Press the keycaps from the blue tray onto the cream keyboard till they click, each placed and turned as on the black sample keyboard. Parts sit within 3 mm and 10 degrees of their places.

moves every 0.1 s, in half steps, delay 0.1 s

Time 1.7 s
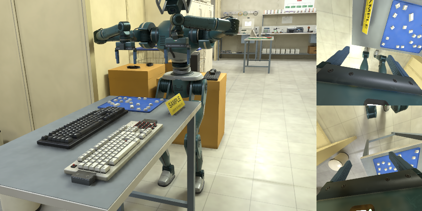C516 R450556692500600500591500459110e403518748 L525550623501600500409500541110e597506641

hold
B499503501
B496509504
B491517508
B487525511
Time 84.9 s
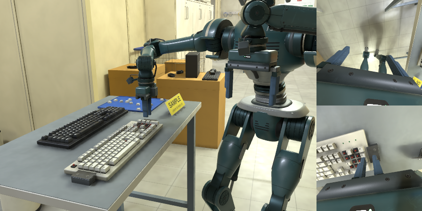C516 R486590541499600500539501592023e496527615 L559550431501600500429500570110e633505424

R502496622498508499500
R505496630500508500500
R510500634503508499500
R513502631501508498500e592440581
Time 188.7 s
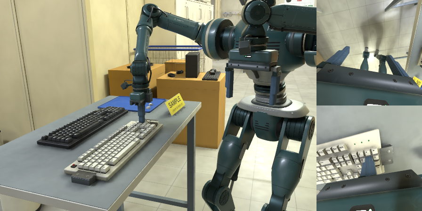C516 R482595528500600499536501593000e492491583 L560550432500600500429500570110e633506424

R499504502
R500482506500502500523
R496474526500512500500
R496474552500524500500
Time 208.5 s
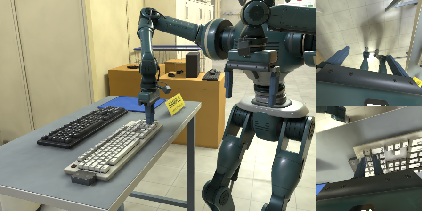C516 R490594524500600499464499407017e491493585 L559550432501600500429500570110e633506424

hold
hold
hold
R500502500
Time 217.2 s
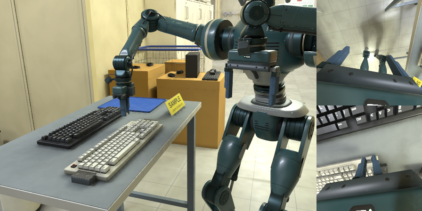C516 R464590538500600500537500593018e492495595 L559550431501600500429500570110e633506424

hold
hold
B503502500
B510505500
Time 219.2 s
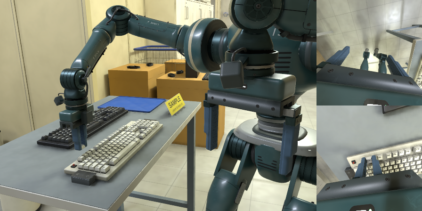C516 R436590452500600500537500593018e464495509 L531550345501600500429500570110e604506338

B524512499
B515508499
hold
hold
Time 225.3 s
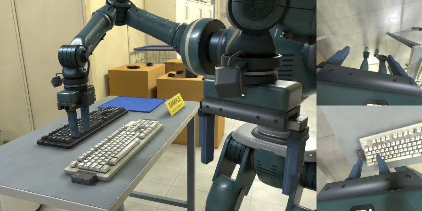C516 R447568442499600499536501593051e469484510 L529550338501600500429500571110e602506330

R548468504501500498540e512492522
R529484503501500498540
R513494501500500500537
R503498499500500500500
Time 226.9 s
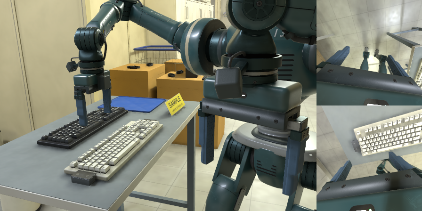C516 R455562443500600499537501593110e471483513 L528550338501600500429500571110e602506330

done
